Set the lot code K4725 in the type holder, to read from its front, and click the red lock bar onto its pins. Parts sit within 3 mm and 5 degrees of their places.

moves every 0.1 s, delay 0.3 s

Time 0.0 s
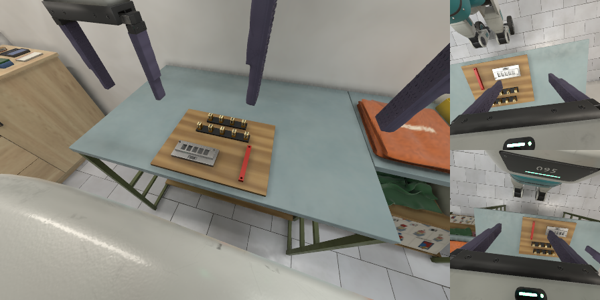C552 R525530283500600500405500531128e587478244 L448552328500600500405500531128e390491280

hold
B499500496
B497500485
B495500470
L501500500 B493500456
B490501445
R501500499 L501500500 B489501437
B488501432
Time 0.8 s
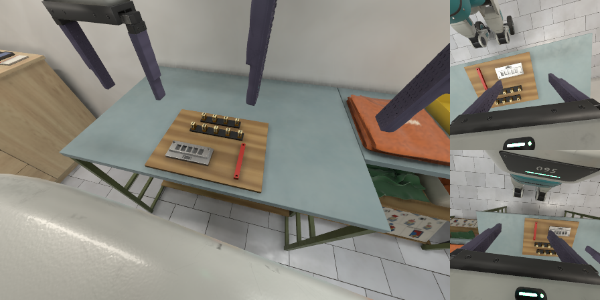C552 R525530283500600500405500531128e587478244 L448552328500600500405500531128e390491280

L501499500 B488500429
B488500430
B488501435
B490501443
B492501454
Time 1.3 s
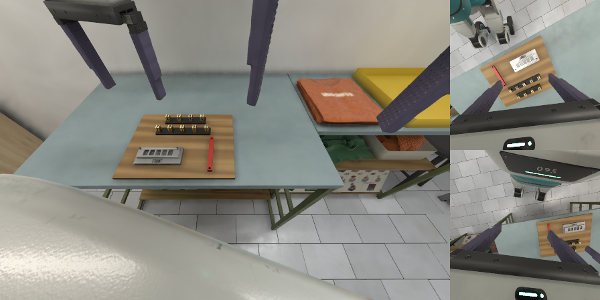C552 R525530283500600500405500532128e587478247 L448552328500600500405500531128e389491278

R500500501 B494500466
L499501500 B497500480
hold
R499500501
L499500500
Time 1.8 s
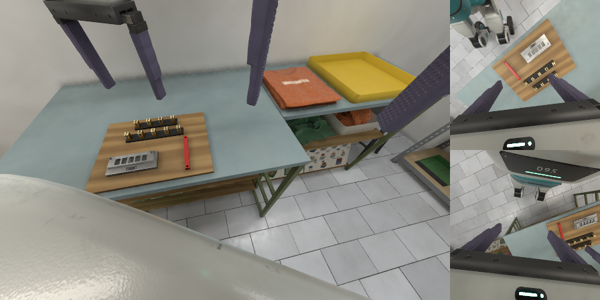C552 R525530283500600500405500531128e587478244 L448552328500600500405500531128e390491281

hold
hold
hold
L498506504500505500500
L495513507500511500500
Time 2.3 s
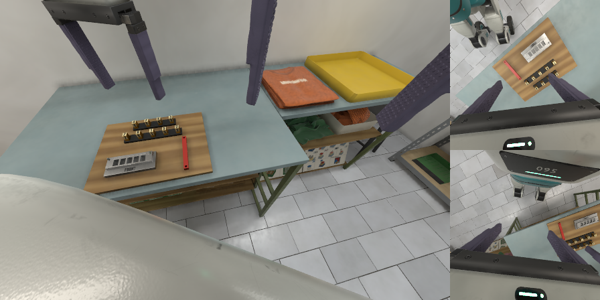C552 R525530283500600500405500531128e587478244 L448552328500600500405500531128e390491280

L493518510500516500500
L492520512500518500500
L492521512500519500500
L492521512500519500500
L492521512501519500500
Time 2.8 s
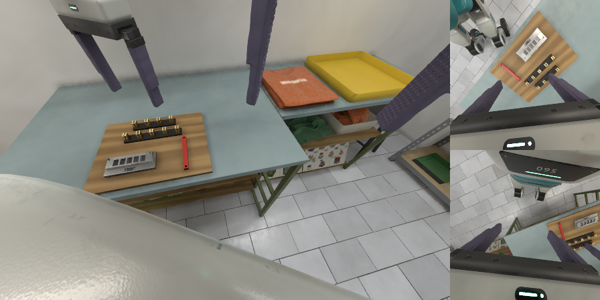C552 R525530283500600500405500531128e587478244 L445559332500600500414500551128e388495283

L492521513501519500500
L492521512500518500500
L492520512500518500500
L492521513501519500500
L492521513501519500500
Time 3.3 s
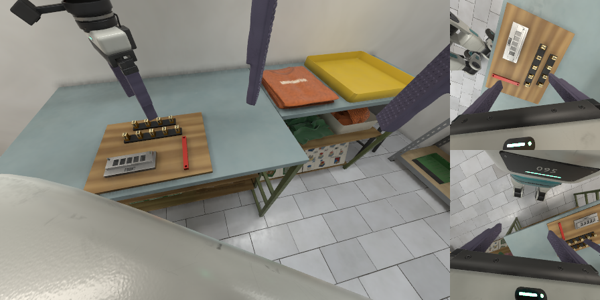C552 R525530283500600500405500531128e587478244 L441570339500600499438501579128e387502287

L492521512500518501500
L492520512500518500500
L493518510501515500500
L494514509501510500500
L497508505
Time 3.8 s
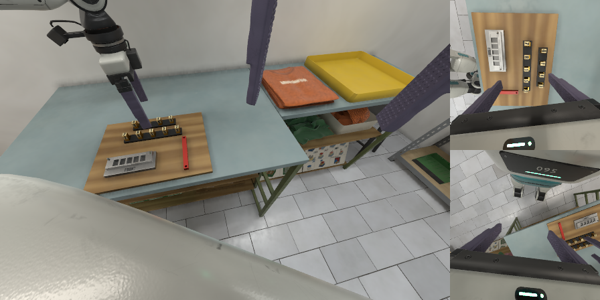C552 R525530283500600500405500531128e587478244 L437582345500600499470501595128e386507290

hold
hold
hold
hold
hold
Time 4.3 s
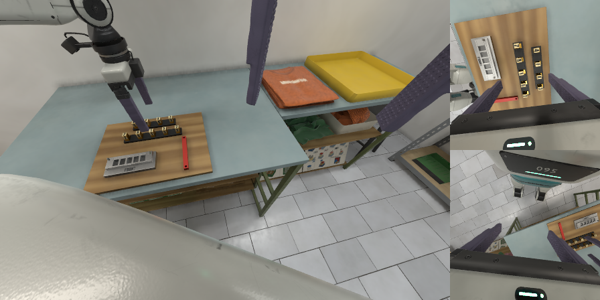C552 R525530283500600500405500531128e587478244 L435586348500600500479500598128e386508291

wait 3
L501503508500500500460
L503508517500500500460
L504515527500500500460
L505520532500500500460
L503520522500500500460
L502517508501500500460
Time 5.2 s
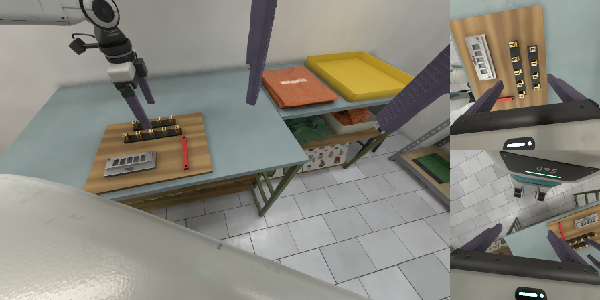C552 R525530283500600500405500531128e587478244 L436588353500600500479500598111e389508294

L500510501501500500474
hold
hold
hold
L500509500
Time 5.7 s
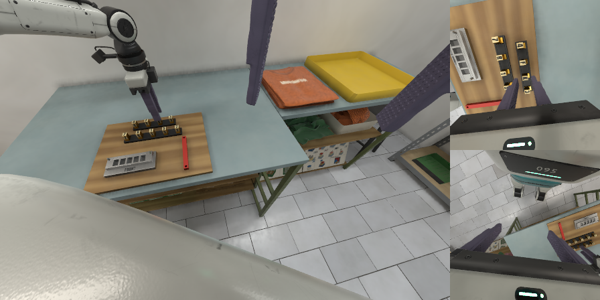C552 R525530283500600500405500531128e587478244 L437597360500600500479500598035e396509301

L500517500
L500517500
L500512501
L500506500
hold
hold
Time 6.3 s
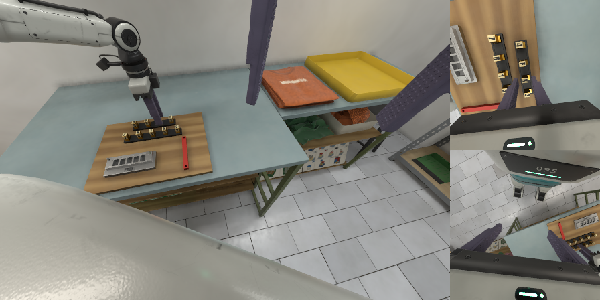C552 R525530283500600500405500531128e587478244 L437603360500600500479500598035e396512302

L500500500501500499465
hold
L500500500500500500500
L500500500
hold
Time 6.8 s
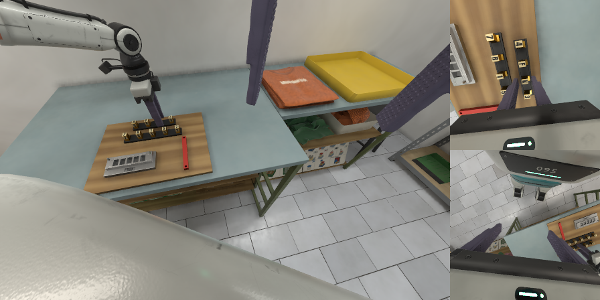C552 R525530283500600500405500531128e587478244 L437604360501600501479500598035e395512302

hold
L500498500
L500491500
L499481499
L496471492
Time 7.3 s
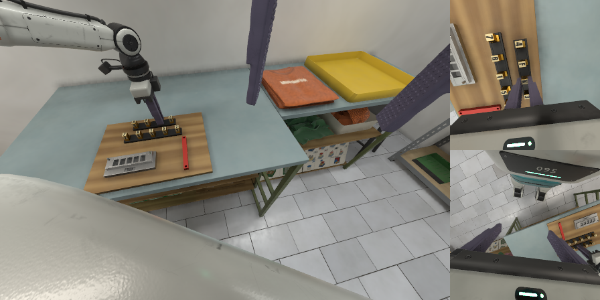C552 R525530283500600500405500531128e587478244 L437603360500600500479500598016e396512302

L492467481
L486477466
L480491454e462517466
L478498449e459531462
L478500447e463543462
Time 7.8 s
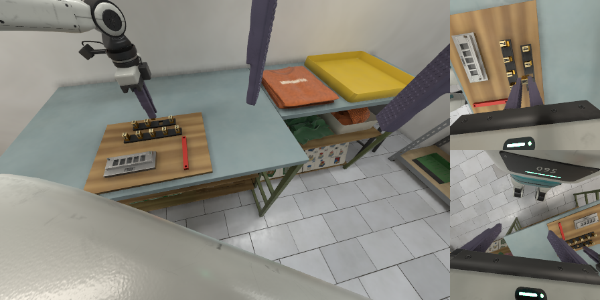C552 R525530283500600500405500531128e587478244 L434591355500600501479499598016e391509297

L479501447e468562463
L479502448e479578468
L480504451
L481506456e498557471
L487510472e499526477
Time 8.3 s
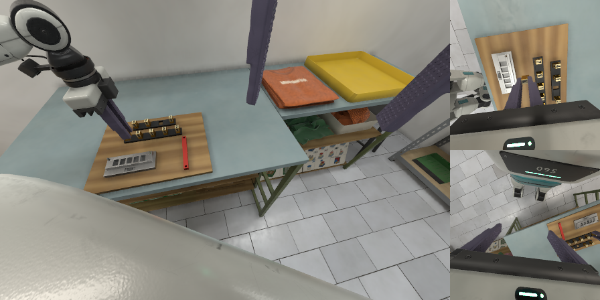C552 R525530283500600500405500531128e587478244 L423590327501600502479498598016e370530276

L493513487e498505486
L498509496e498498494
hold
hold
hold
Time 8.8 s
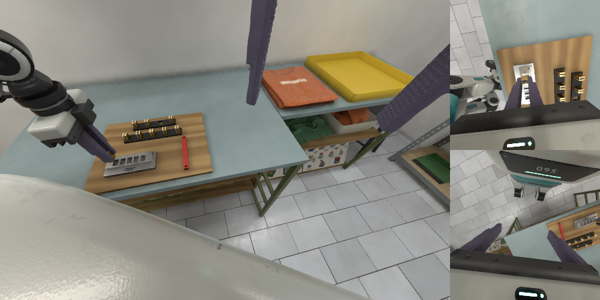C552 R525530283500600500405500531128e587478244 L416594311500600500479500598016e368556262

L500505500
L500509500e499499496
L500511500e498499494
L500510500e498498494
L500509500e499500496
L500507500
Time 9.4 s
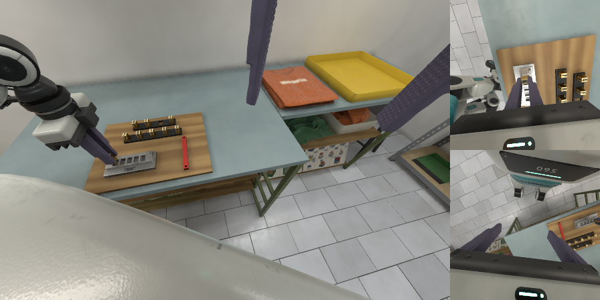C552 R525530283500600500405500531128e587478244 L416597311500600500479500598016e367556260

hold
hold
hold
L500501500500500500510
hold
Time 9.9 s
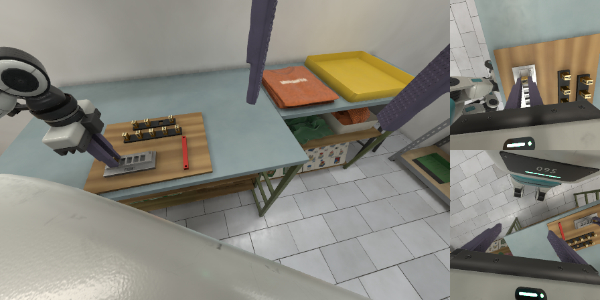C552 R525530283500600500405500531128e587477244 L416600311500600500479500598016e367556259

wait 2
L500495500500500500510
L500486500
L500482508
L499482521
L499487536
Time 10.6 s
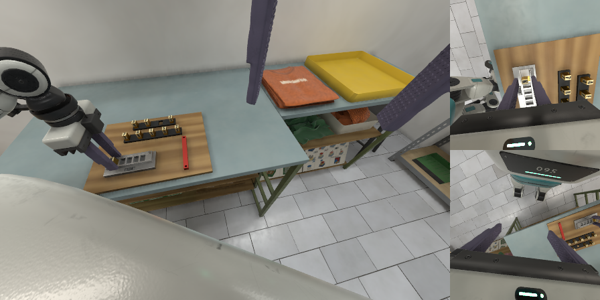C552 R525530283500600500405500531128e587477244 L416599311500600500479500598036e367555260

L498494548
L498499554
L498500555
L498501554
L498503553
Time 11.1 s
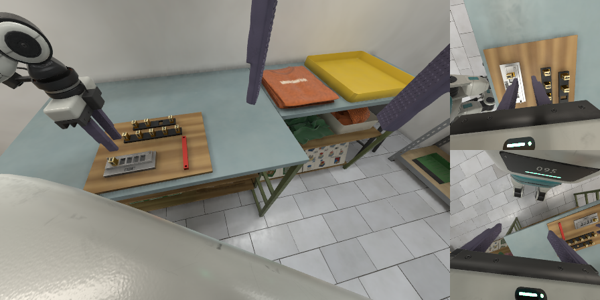C552 R525530283500600500405500531128e587477244 L416592329500600499479501598036e369536274

L499507542e520481526
L499511524
L499511510
hold
hold
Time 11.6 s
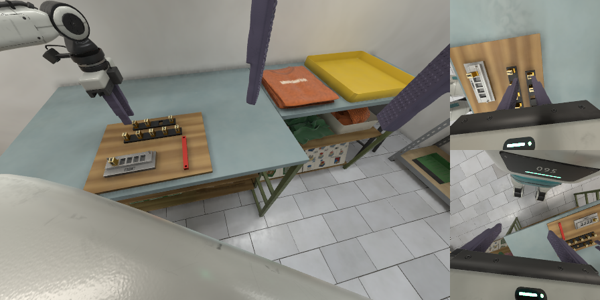C552 R525530283500600500405500531128e587477244 L415595354500600499479501598036e380521289

hold
L501510500
L501518501
L500517501
L500511500
